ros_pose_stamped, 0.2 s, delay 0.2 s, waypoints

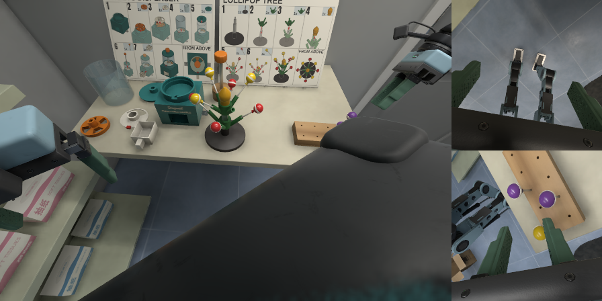R 259 -575 154, 3 52 -86, 49 -75 -44, 40. L 363 104 221, 0 0 -100, 0 -100 0, 110. Base. Camera 168 -39 456, 48 -31 -82, -54 -84 0
right_pose: {position: {x: 0.2592, y: -0.5752, z: 0.1545}, orientation: {x: -0.932, y: -0.242, z: -0.080, w: 0.257}}
right_gripper: {position: 0.0399}
left_pose: {position: {x: 0.3632, y: 0.1037, z: 0.2214}, orientation: {x: 1.000, y: 0.000, z: 0.000, w: 0.001}}
left_gripper: {position: 0.1100}
base: {forward: 0.0000, left: 0.0000, turn_left: 0.000}

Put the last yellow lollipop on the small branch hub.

right_pose: {position: {x: 0.2384, y: -0.5962, z: 0.1369}, orientation: {x: -0.917, y: -0.283, z: -0.094, w: 0.265}}
left_pose: {position: {x: 0.3638, y: 0.1040, z: 0.2215}, orientation: {x: 1.000, y: 0.000, z: 0.000, w: 0.000}}
base: {forward: 0.0003, left: -0.0005, turn_left: 0.000}
